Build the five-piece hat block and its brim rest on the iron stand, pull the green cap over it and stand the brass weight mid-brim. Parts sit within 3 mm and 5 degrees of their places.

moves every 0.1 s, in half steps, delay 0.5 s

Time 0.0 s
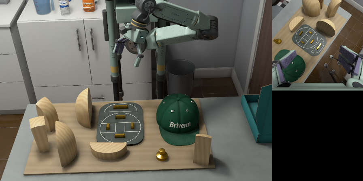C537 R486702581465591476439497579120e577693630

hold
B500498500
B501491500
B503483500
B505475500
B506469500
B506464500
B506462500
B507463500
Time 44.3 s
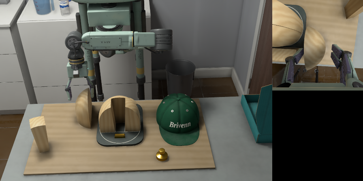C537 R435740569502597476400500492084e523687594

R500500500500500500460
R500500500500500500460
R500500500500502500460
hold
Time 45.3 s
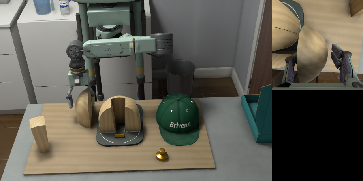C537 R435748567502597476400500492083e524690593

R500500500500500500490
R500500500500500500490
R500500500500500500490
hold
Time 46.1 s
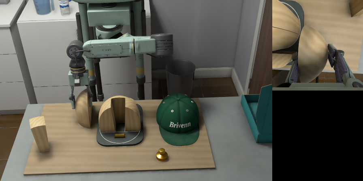C537 R435748567502597476400500492061e524691592

R500456500
R500424500
R502400499500498500500
R509382491500490500500
R517378480499482498500e486450520
R535384463499466498500e486452522
R550402447500450500500e487452529
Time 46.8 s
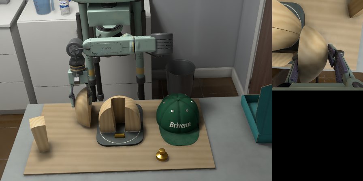C537 R435744567502597476400500492061e524689593

R561426434500438500500e487454529
R566452430497434499500e488478508
R570472425497430499500e491498491
R572488424499430498500e488498490
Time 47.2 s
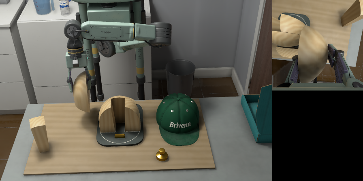C537 R437721565503597476401500485061e522680597

R570496425499430498500
R568500429499430498500
R567510432499432498500
R567524436499434498500
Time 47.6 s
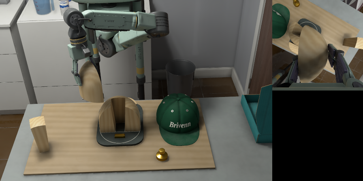C537 R449704552513597480416500446061e519672601

R559546449497440499500
R549566467497450499500
R529590495499470498500
R512610516500486500500e541544502
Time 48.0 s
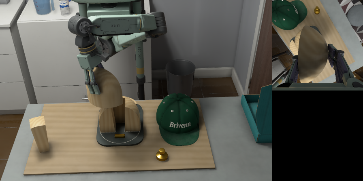C537 R466703534522597491460501408061e515671598

R502606526
R498588523
R497566517
R498542510
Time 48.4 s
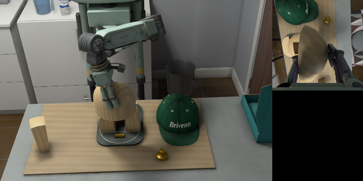C537 R477712525524597499497500400061e515673596

R500520504
hold
hold
hold
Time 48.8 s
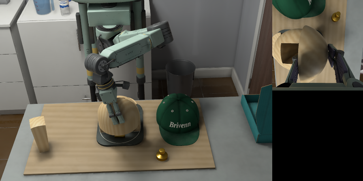C537 R478734529524597500503500400061e522681597

hold
hold
R501502502
R502506504
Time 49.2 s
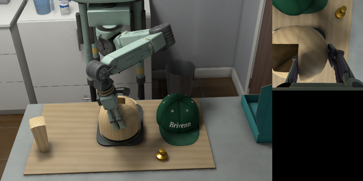C537 R478740530524597501503500400061e524684597

R501508506
R501506506
R500508504
R499508503
R500508500
R500508500
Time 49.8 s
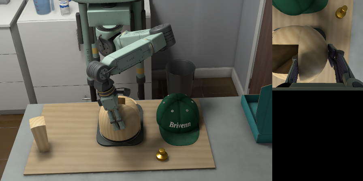C537 R478742531524597501503500400061e524684597

R500508500
R498506501
R498504501500500500515
hold
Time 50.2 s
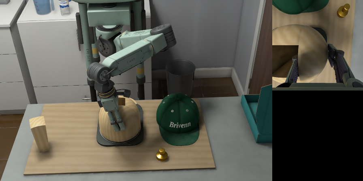C537 R478744531524597501503500400061e525685597

R500502500
hold
hold
hold
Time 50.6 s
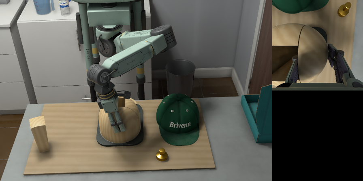C537 R478745531524597501503500400061e525686597

R496482500
R491458500
R484430499
R477410498
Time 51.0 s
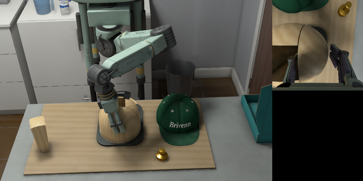C537 R478746531524597501503500400076e525686597

R468394498498500501500
R461384497494498505500e466458499
R448392494485498510500e478482495
R440410492477498516500e489498492
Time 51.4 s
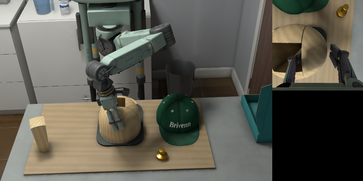C537 R477740531524597501503500400076e524684597

R431442487467498523500e508506503
R423474484458496527500e523526502
R408500481451494533500e530548492
R394514479452494535500e521562474
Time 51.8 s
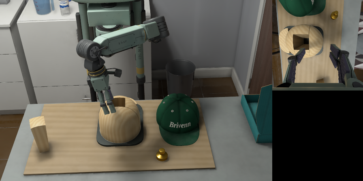C537 R469717531521598497504496400076e518675597

R383520480465492533500e492558453
R379522481484490526500e461534443
R383524484505490515500e426476454
R388524486523490506500e399414481
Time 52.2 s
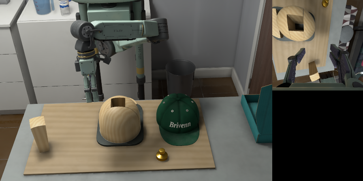C537 R454706528505596471509471405076e518676597

R399518485537488498500e376434465
R403518485549486491500e350502427
R415532491553488490500e353538423
R430546494547492490500
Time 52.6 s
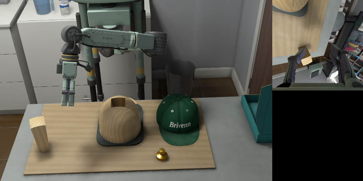C537 R429710524488587453523456413076e517687588

R457544499530496492500
R479540499513498496500e466512490
R495528498
R500512500
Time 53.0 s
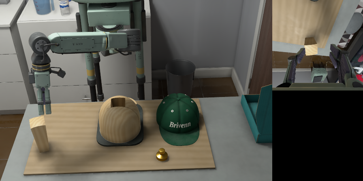C537 R407715521495598481531483406076e490678578

hold
hold
hold
hold
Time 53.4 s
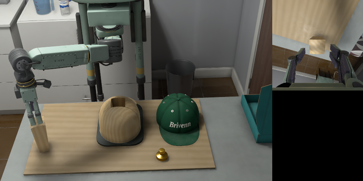C537 R399724521500600500533500406076e471684570

R500514500
R501528502
R501534502
R500526500
R500516500
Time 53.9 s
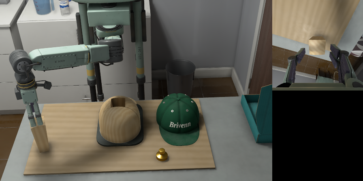C537 R399725521500600500533500406076e472684570

hold
hold
R500498500500500500460
R500498500500500500460
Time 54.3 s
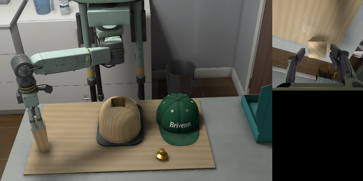C537 R399730521500600500533500406076e473686570

R500500500500500500460
R500500500500500500460
R500500500500500500460
R500500500500500500490
R500500500500500500490
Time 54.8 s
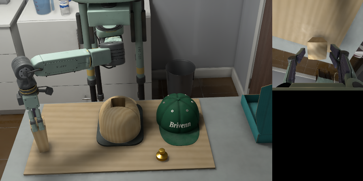C537 R399732521500600500533500406076e474687569

R500500500500500500490
hold
hold
R503482501
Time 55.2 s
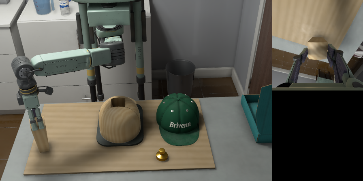C537 R399732521500600500533500406057e474686569

R508464503500502500500
R522442509500504500500
R541428515497504499500
R565424524497506499500
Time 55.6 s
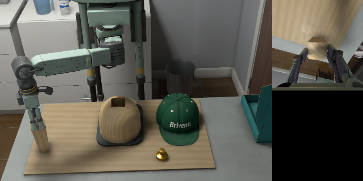C537 R399732521500600500533500406057e474686569

R585426532497510499500
R594438536497510499500
R596446537497510499500e581480543
R602448539496512497500e583486546
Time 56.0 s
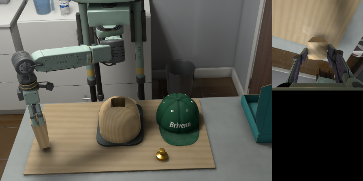C537 R402723522500600500532500405057e476681572

R604450538496512497500
R602452539497512499500
R604452540497512499500
R604454538497512499500
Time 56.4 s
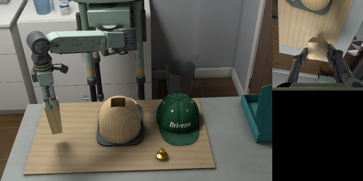C537 R417710528500600497526497404057e489675579

R601456537497512499500e562506554
R601460537496512497500e559512551
R599466538496510497500
R586480534497508499500
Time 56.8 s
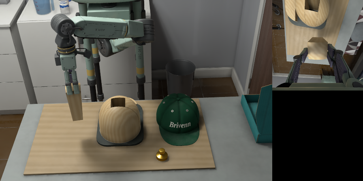C537 R439699536500600493518493402057e506672590

R570496525498508501500e543514546
R548514516500506500500e532516533
R521522507
R505516502
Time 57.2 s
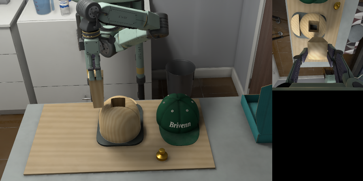C537 R461690544500599490509490401057e521673602

hold
hold
hold
R500500500
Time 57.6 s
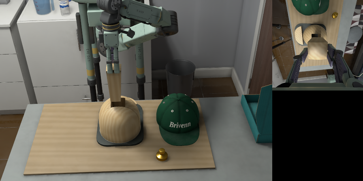C537 R476688550499599488503488401057e530676611

R500504500
R500508500498500501500
R500510500
R501510502
R500510504
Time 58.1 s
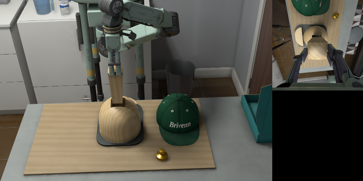C537 R477691550500599488503488401057e531677612

R500510504
R500508500503500501500
R500506496504500500500
R501504493506500499500
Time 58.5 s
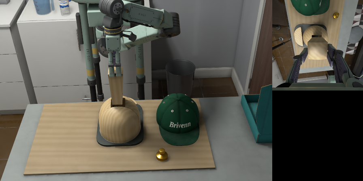C537 R477692550499599488503488401057e532678612

R500504491506500499500
R500504491507500501500
R500504491507500501500
R499504489507500501500
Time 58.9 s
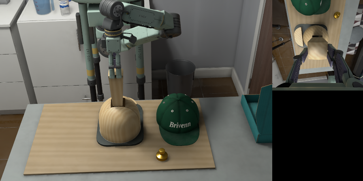C537 R477695551499599488503488401057e533680613

R500504491506500499500
R501506493504500500500
R500508496504500500500
hold
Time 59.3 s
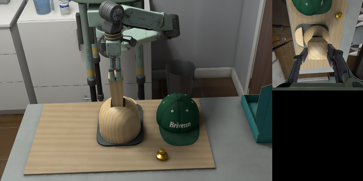C537 R477696549499600493503493400057e531679610

R499500498
hold
hold
R500514500
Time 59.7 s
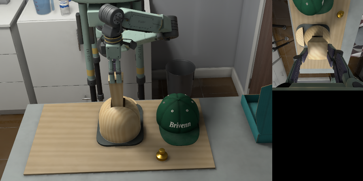C537 R477697547499600498503498400057e530680608

R501532502
R503546501
R500550500
R500552500
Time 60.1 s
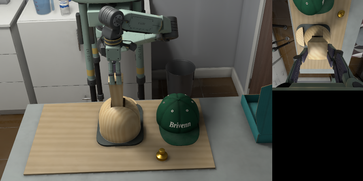C537 R477698546499600499503499400057e529680607

R500550500e513510514
R500544500e510494520
R501538502e508496516
R501532502
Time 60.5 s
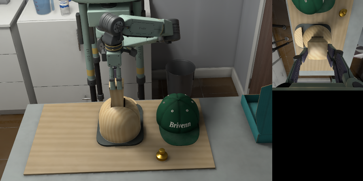C537 R477707546499600499503499400057e532684608

R500530500
R500528500
R500526500500498500500
R500524500
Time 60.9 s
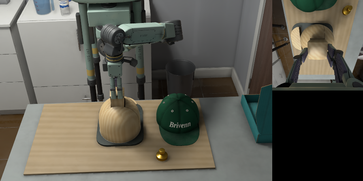C537 R477716546499600499503499400057e534685610

R500522500
R500512500
R500504500500500500510
hold
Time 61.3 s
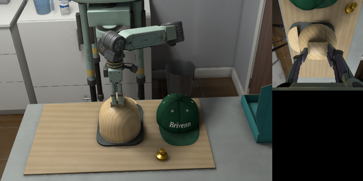C537 R477723546499600499503499400057e536687611

hold
hold
hold
hold
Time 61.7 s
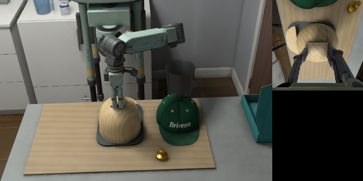C537 R477727546499600499504499400057e537689611

R506482499497502499500
R516466497493506495482
R534468492485514487500
R552484488475522481500
R574502483463530476500e535522558
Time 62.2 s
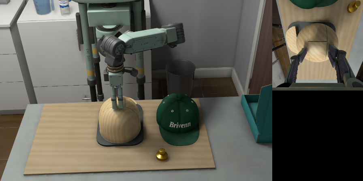C537 R477727546499600499504499400067e537689611

R590518480458538474500
R604528476464542473500
R613532476474544470500
R617536476489544472500
